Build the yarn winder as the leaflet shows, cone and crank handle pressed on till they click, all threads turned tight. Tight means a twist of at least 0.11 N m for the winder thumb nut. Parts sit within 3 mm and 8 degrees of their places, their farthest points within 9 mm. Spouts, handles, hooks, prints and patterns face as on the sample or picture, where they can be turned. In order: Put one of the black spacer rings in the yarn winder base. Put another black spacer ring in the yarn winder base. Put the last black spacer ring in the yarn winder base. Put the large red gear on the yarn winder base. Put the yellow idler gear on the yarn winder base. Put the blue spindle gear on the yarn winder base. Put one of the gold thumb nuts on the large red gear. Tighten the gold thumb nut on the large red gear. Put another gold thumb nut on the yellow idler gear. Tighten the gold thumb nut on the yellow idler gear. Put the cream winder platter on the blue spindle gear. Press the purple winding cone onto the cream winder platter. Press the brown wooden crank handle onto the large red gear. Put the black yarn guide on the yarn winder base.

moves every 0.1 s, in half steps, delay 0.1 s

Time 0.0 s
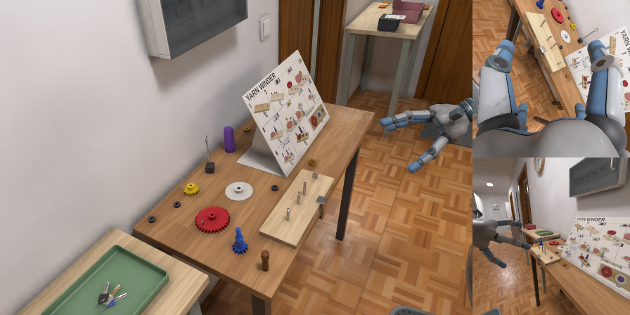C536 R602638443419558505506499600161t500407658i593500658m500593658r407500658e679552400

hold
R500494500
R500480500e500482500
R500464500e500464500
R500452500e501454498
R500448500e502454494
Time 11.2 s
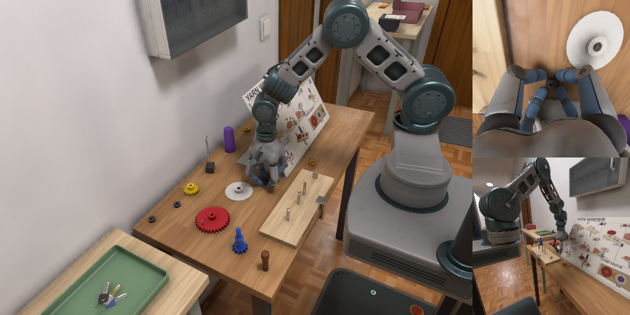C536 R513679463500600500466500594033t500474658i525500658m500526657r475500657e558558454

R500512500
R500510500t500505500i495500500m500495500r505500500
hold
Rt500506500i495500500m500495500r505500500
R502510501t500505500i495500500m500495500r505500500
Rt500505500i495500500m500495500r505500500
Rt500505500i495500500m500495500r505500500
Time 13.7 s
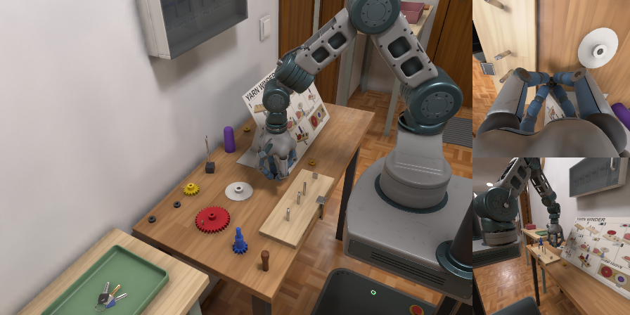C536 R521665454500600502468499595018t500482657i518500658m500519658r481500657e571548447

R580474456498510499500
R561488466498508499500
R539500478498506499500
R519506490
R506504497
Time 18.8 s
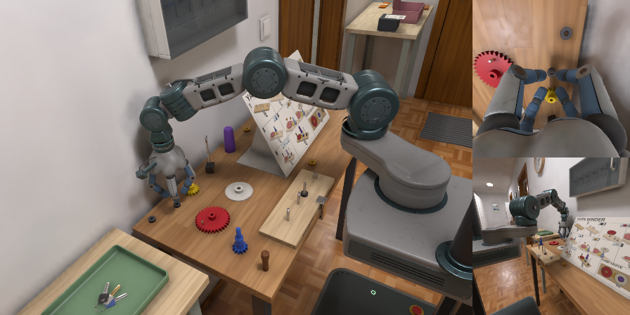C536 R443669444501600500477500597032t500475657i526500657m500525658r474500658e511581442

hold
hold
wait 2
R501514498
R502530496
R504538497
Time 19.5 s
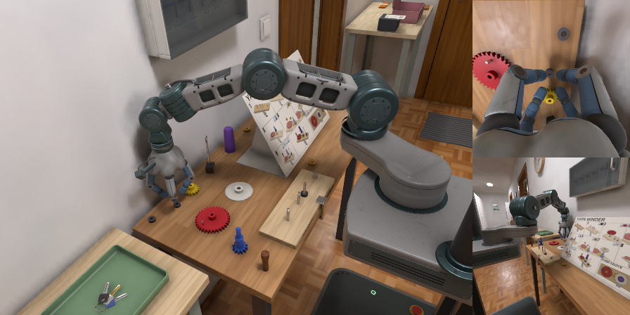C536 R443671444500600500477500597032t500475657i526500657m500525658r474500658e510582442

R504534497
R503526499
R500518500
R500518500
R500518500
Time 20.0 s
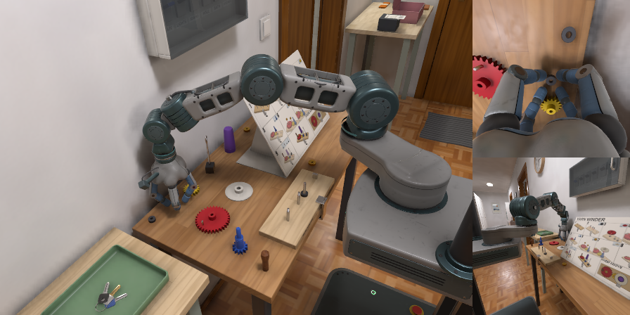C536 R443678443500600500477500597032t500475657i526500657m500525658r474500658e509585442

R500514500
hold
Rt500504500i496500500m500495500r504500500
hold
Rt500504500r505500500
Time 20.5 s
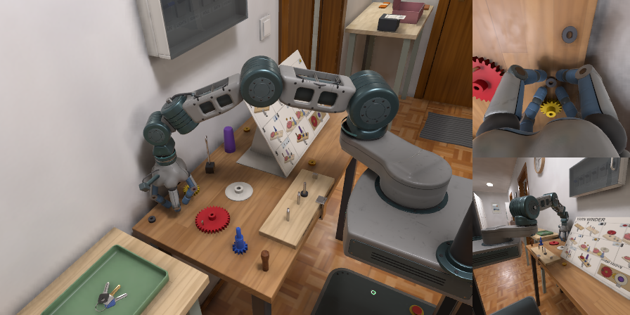C536 R443679443500600500477500597027t500478657i523500657m500523657r476500657e509585442

Rt500504500i496500500m500495500r505500500
Rt500504500i496500500m500495500
Rt500504500i496500500r504500500
Rt500499500i496500500m500500501r504500500
Rt500501500i501500500m500499500r501500500
Ri499500499m500498499
Rr501500499
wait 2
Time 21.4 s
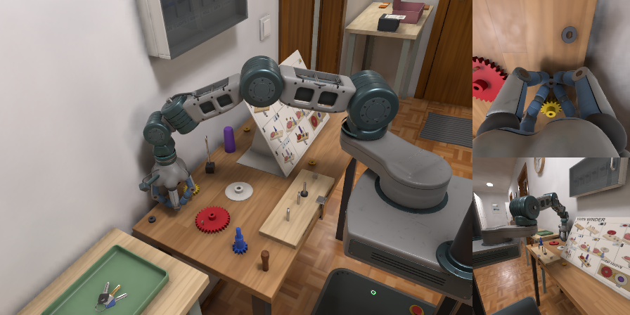C536 R443679443500600500477500597019t500481657i519500657m500519657r481500657e509585442

R500506500
R500498500
R500486500
R504468500
R528454499
R555448495t500501499
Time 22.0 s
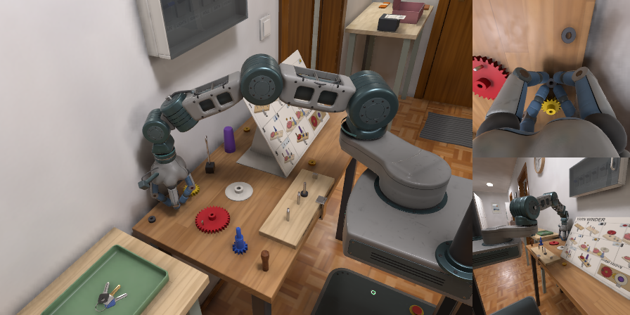C536 R444675443500600500477500597019t500481658i519500657m500519657r481500657e512581442

R583452492e573442507
R600462490e589444506
R611474491
R612478489
R613482487
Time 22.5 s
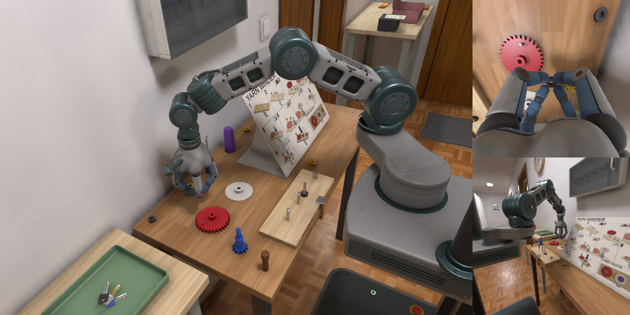C536 R464665441499600500477500597019t500481657i519500657m500519657r481500657e529569443

R613482487
R615484488
R614484490
R612484489
R612482489
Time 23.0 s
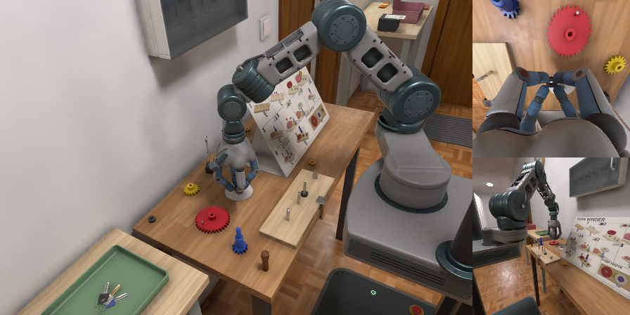C536 R494661438499600500477500597019t500481657i519500657m500519657r481500657e553554442

R612484489e591466489
R614488490
R610494488
R600500490e564466498
R573510494e535476503
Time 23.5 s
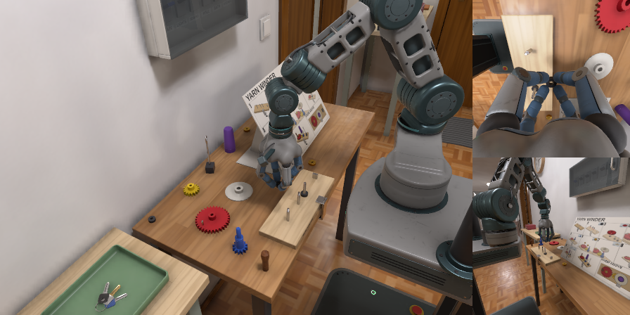C536 R523657435499600500477500597019t500481657i519500657m500519657r481500657e577544439

R545516496e509488505
R519512499
hold
hold
R498506499
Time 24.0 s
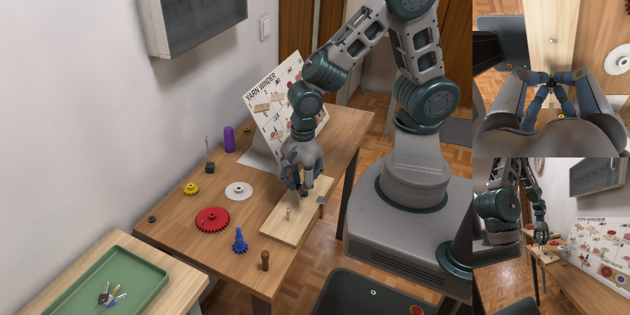C536 R534660434500600500477500597019t500481657i519500657m500519657r481500657e582541440

R499518497
R499552497
R500580500
R500570500
R500540500
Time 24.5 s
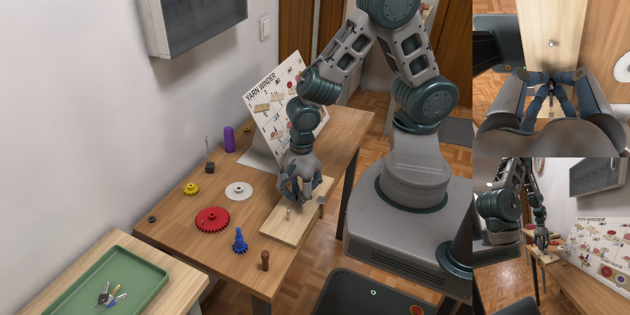C536 R534673434501600500477500597018t500482657i519500657m500518657r481500657e571546439

hold
R500504500
hold
hold
hold
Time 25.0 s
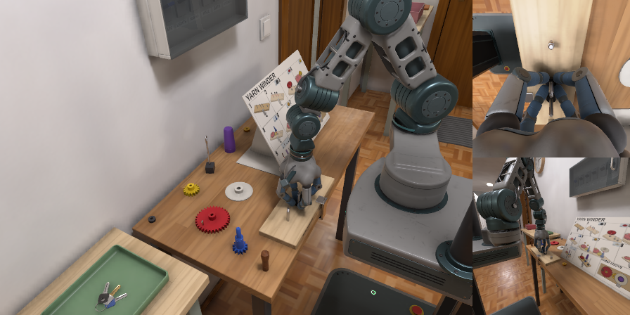C536 R534674434500600500477500597018t500482657i519500657m500518657r482500657e569547439

R500500500
hold
Rt500498500i502500500m500502500r498500500
R500500500t500495500i505500500m500505500r495500500
Rt500493500i507500500m500507500r493500500
Rm500506500
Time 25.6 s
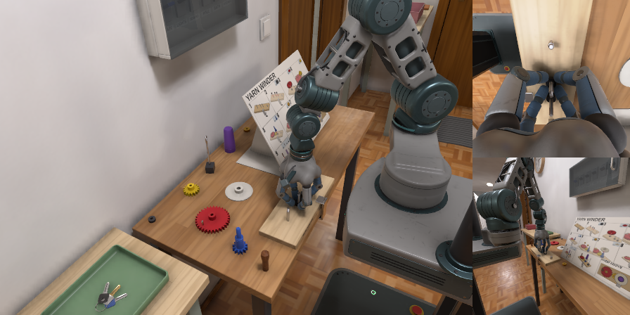C536 R534674434500600500477500597026t500477657i522500657m500522657r478500657e569547439

Ri503500501
R500490500r498500501
R500476500
R500454500
R498434499
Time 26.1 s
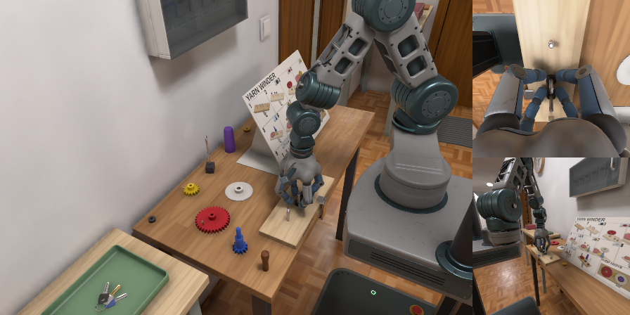C536 R534671434500600500477500597032t500474657i526500658m500525657r474500658e571546439

R482430500
R454446498502500501500
R423468496t500501500i496500499m500498500r504500499
R400486492502500501500t500504499i492500497m500493498r509500497
R388496493503500504500t500501500i497500499m500498500r503500499
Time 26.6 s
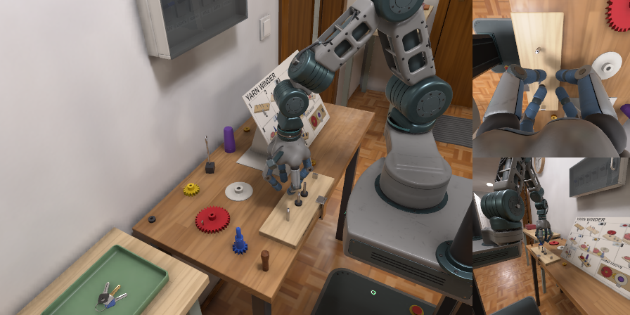C536 R522658433499600501477499597031t500475657i524500657m500525657r475500657e576541440

R385504491t500503499i495500498m500495498r506500498e422534493
R385508491503500504500t500499501i504500501m500503501r496500501
R387508492503500504500
R384508493503500506500i505500502
R384510493m500502501r498500501
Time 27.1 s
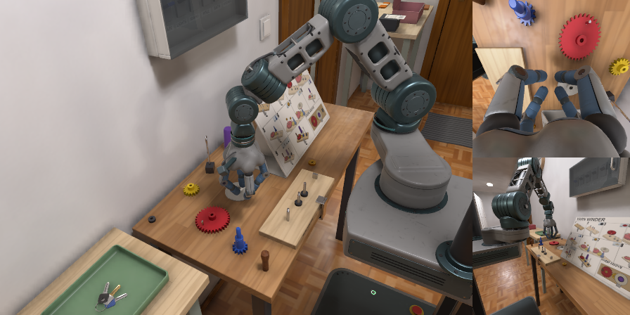C536 R493659431497600503477497597029t500476657i523500656m500523657r477500657e554550439

R387510492502500505500
R387510492503500504500
R385508491504500505500
R385508491
R386510494502500505500e420556485
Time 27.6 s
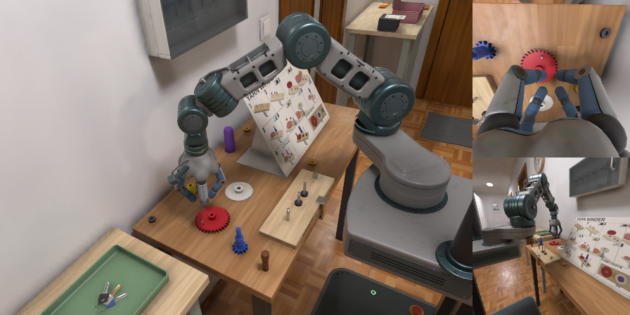C536 R463661429495600505477494597030t500476657i525500658m500524657r475500657e531561436

R386512494502500505500
R388516493503498506500
R394522491
R415526494502500505500
R443528497
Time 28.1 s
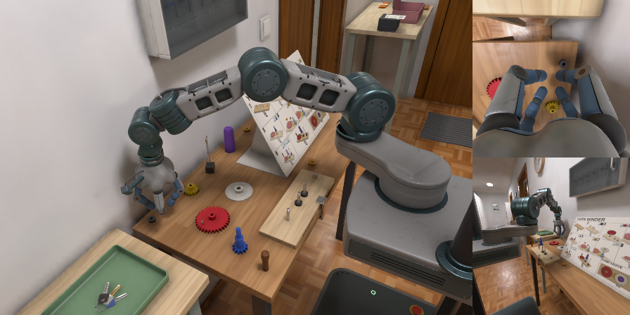C536 R434666427492599506477492597030t500476657i525500658m500525657r475500657e509576430

R470520500503500504500
R488510501
hold
hold
hold
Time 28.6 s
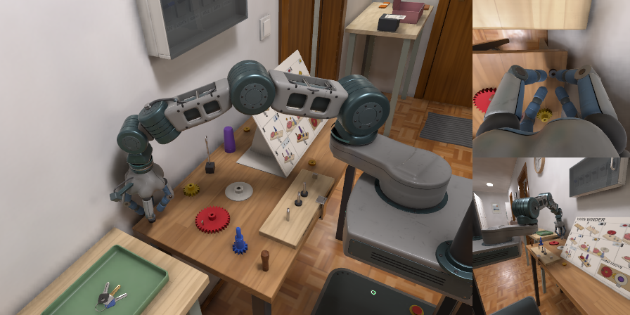C536 R429669427491599508477490597030t500476657i525500658m500525657r475500657e503582428

hold
hold
hold
R502500501
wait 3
R496512503499500497500
R493526505498500495500
R490536506498500495500
R490534506500500496500
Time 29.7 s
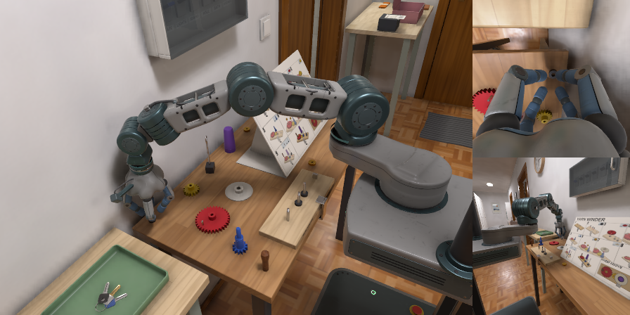C536 R428672428492599507477491597030t500476657i525500658m500525657r475500657e501584428

R494526503
R497522501
hold
R502504501
hold
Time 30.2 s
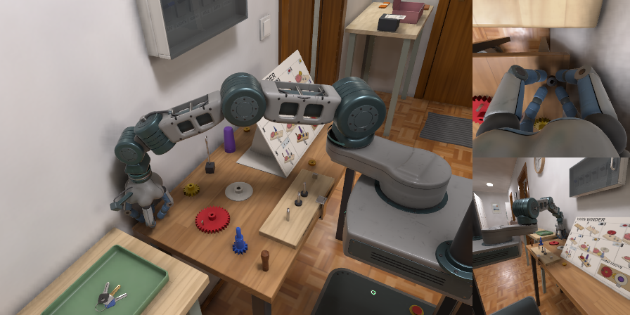C536 R427678429495600507476492597030t500476657i525500658m500525657r475500657e498589427

Rt500503500i496500500m500496500r504500500
Rt500501499i498500499m500499499r502500499
Rt500503500i497500500m500497500r503500500
Rt500501500i498500500
hold
Rm500499500r501500500
R500500500498500499500
R504502497492500494500
R506502497486500488500t500497500i504500500m500503500r496500500
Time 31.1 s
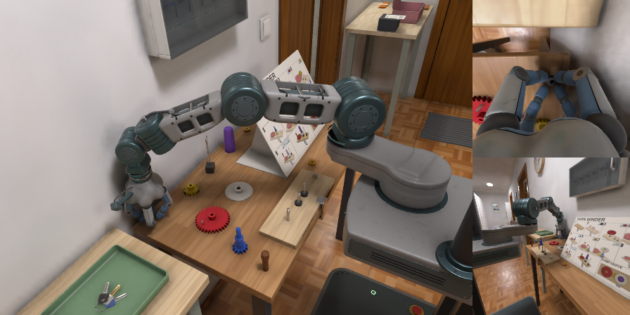C536 R427678429495600507476492597024t500478657i521500657m500521657r479500657e498588427

R505502498
R503500499495500497500r497500500
hold
R502502501m500501500
R501508503
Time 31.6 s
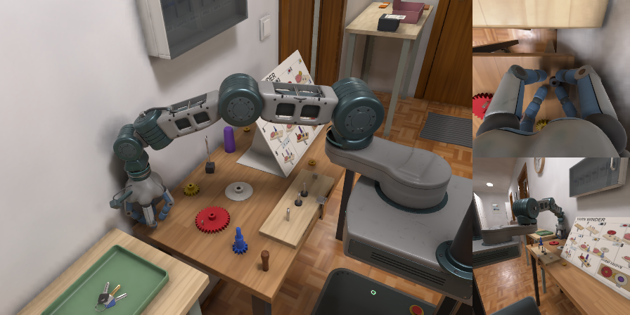C536 R428678428500600500476500597030t500476657i525500658m500524657r476500657e497590430

R500512500
hold
hold
Rt500504500i495500500m500496500r504500500
hold
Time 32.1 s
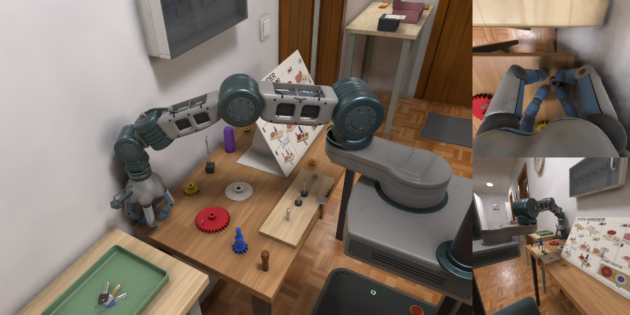C536 R428679428500600500476500597029t500476657i524500657m500524657r476500657e496590430

Rt500504500m500496500
Rt500504500i495500500m500496500r504500500
Rt500504500i495500500m500496500r504500500
Rt500504500i495500500m500496500r504500500
Rt500505500i495500500m500496500r504500500
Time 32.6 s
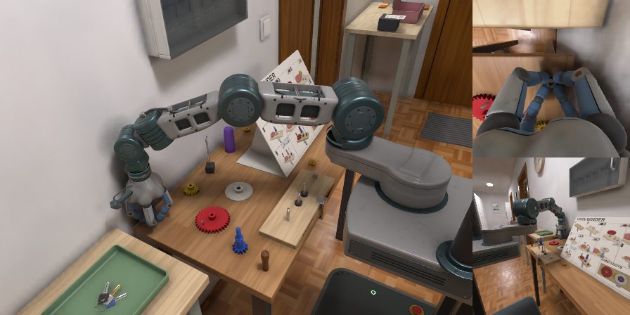C536 R428679428499600500476500597018t500482658i518500658m500519658r481500657e496590430

R502510501t500500499i499500499m500499499r501500499
Rt500500499
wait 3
R502504501
R502498501e504504502
R502486501
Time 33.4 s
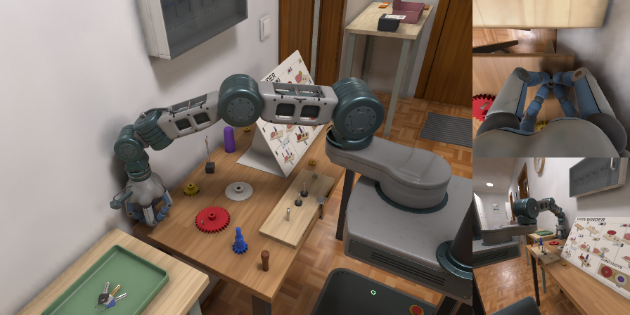C536 R428679428499600500476500597018t500482657i518500657m500519657r481500657e496590430

R504472500m500499500
R512462499
R524460497
R550462495
R578464494
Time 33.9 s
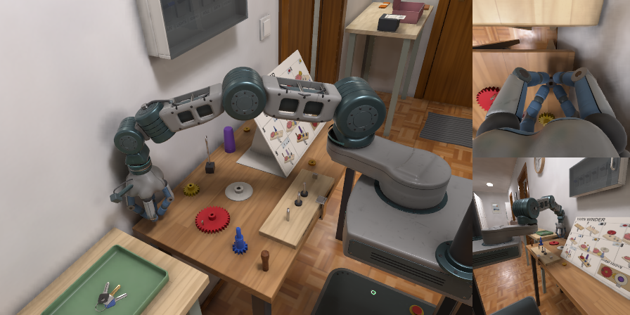C536 R431672428500600500476500597018t500482657i518500657m500519657r481500657e500585431

R599468491
R609472490e589436515
R613478487e587444512
R614482490e587448510
R614484490
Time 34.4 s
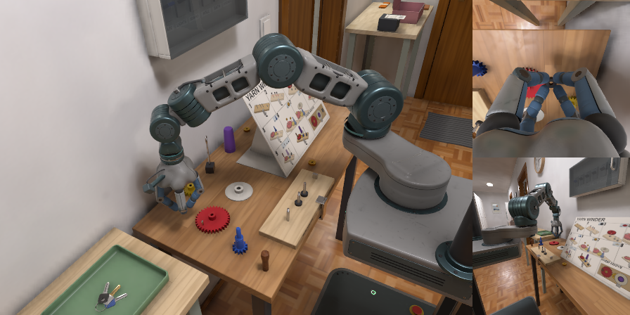C536 R455665425499600500476500597018t500482657i518500657m500519657r481500657e520569434

R615486488
R613484487
R612484489
R612484489
R614484490
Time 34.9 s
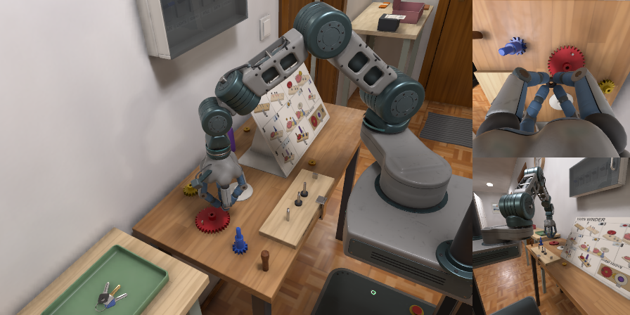C536 R484661422499600500476500597018t500482657i518500657m500519657r481500657e543555435

R614484490
R612488489
R608494489
R598502490e571480499
R573510494
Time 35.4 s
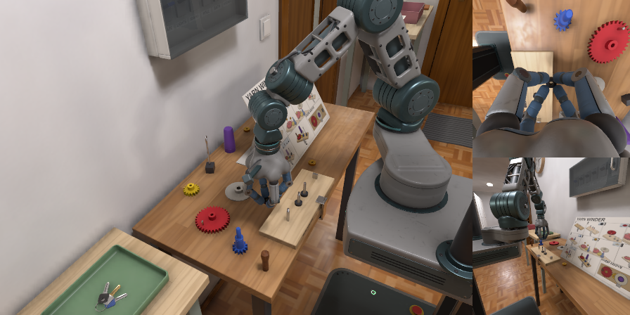C536 R513657419499600500476500597018t500482657i518500657m500519657r481500657e565544436

R546516495
R519512499
R504506500
R500500500
Rr500500501
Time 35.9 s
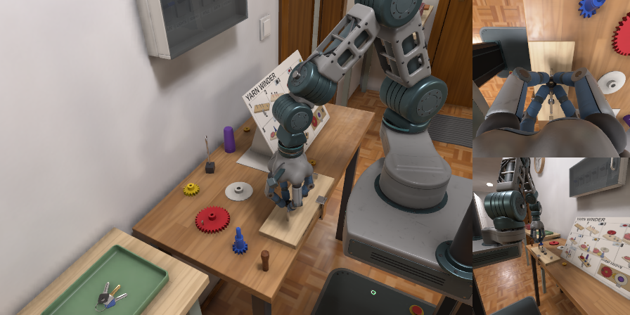C536 R524660418500600500476500597018t500482657i518500657m500519657r481500657e572543435

hold
hold
R500506500r501500499
R500518500
R500552500
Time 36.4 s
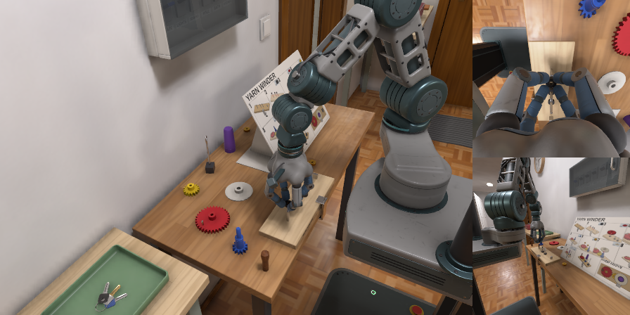C536 R524660418500600500476500597018t500482657i518500657m500519657r481500658e572543435

R500580500
R500570500
R500540500
R500514500
hold
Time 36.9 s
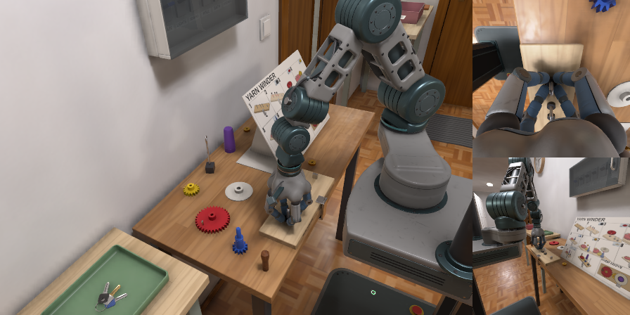C536 R524674418500600500476500597018t500482657i518500657m500519657r481500657e562549432

hold
R500500500
R500498500i501500500m500501500
Rt500498500i502500500m500502500r498500500
Rt500495500i505500500m500505500r495500500
Rt500493500i506500500m500506500r493500500
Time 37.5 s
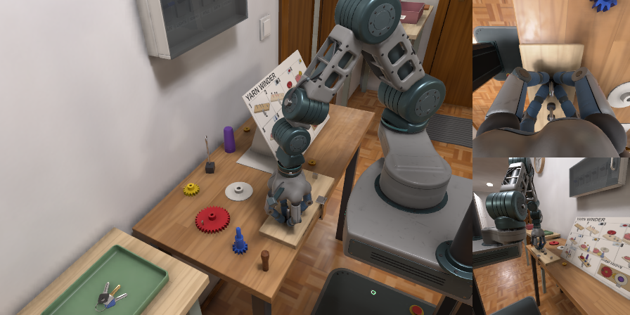C536 R524674418500600500476500597020t500481657i519500657m500520657r481500657e562549432

Ri506500500
hold
R500492500
R500478500t500499500m500501500r499500500
R500458500r500500501
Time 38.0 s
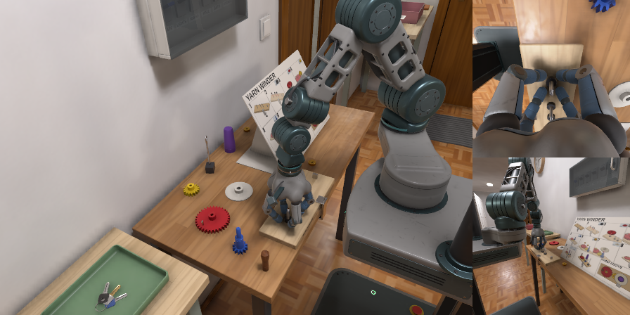C536 R524673418500600500476500597032t500475657i526500657m500525657r474500657e562549432

R500438500
R486430501501504498500
R460436506501508498500
R432452509500512500500t500498500i502500500m500502500r498500500
R409464513500514500500
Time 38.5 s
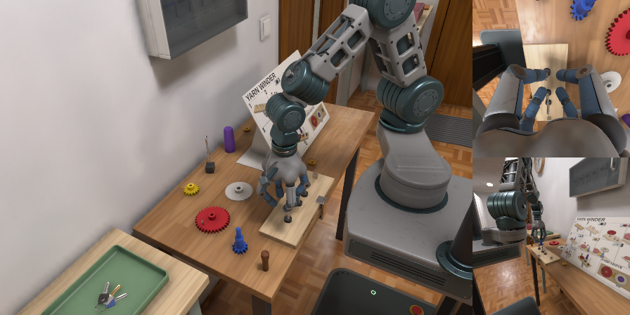C536 R519658419500600500480500598033t500474657i526500657m500526657r474500658e569543435

R398474514500514500500
R392482516500512500500
R392488516500512500500
R392490516502514501500
R395496515502514501500
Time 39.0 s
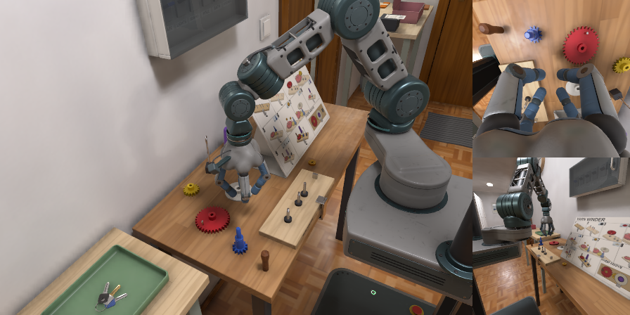C536 R489652423500600500493500600037t500472657i528500657m500528657r472500658e549549437

R400502513502514501500
R419510512499510502500
R447516506499508502500e459532501
R475516505
R493508501
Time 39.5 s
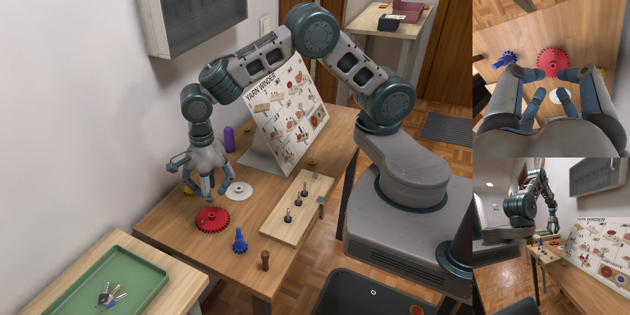C536 R472654426501600500502500600037t500472657i528500657m500528657r472500658e536556437

hold
R500500500
hold
R500504500
R500522500
